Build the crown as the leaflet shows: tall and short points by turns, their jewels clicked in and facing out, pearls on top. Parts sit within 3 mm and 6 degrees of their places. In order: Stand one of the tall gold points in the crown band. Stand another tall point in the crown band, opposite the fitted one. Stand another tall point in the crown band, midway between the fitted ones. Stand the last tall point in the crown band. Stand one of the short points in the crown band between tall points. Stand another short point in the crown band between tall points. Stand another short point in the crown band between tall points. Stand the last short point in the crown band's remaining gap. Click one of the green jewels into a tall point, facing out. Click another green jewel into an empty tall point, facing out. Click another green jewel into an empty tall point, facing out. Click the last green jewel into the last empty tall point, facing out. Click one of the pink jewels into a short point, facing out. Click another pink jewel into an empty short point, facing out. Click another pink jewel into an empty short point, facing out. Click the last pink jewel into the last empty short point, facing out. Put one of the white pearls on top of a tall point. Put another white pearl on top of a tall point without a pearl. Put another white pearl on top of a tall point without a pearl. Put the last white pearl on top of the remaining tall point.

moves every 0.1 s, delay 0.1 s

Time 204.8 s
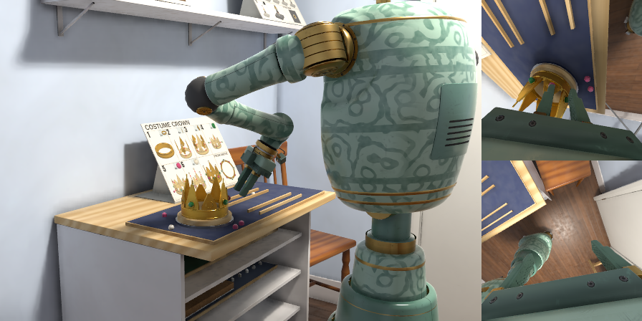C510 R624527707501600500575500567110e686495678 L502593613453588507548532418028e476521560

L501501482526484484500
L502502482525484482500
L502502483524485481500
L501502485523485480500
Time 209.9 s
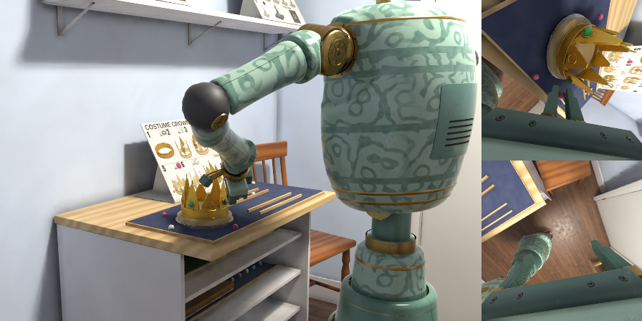C510 R624527707501600500575500567110e686495678 L495593596491571570470431566014e486522495

L490498489504470475500
L490498489505470475500
L490497489505470475500
L490496489505470475500
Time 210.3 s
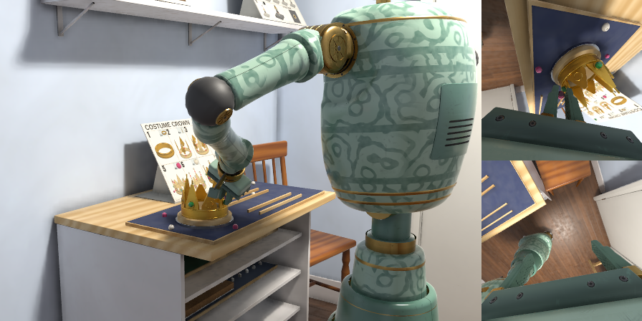C510 R624527707501600500575500567110e686495678 L491592591487571569422450537014e488519490

L490496490505471475500
L491496491505473477500
L491496493505475479500
L492497496505479483500
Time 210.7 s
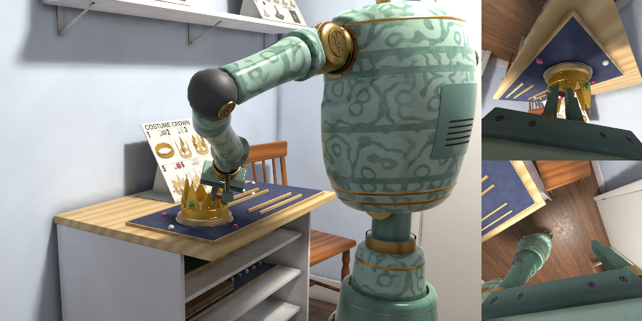C510 R624527707501600500575500567110e686495678 L486590587483571568402485491014e490515486

L494498499504484487500
L495500504502490492500
L496502507501495496500
L498502506
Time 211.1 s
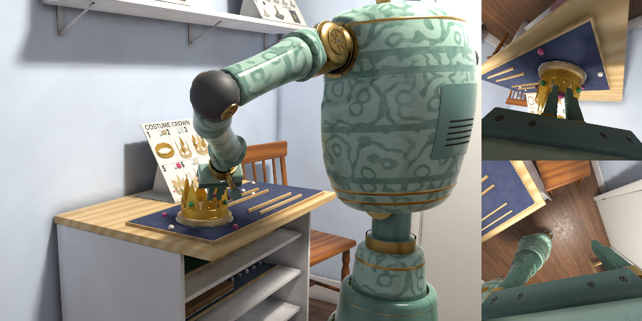C510 R624527707501600500575500567110e686495678 L484589588481571568403499474014e491517486

hold
hold
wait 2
L500503500499500500500
L500507500497500499500
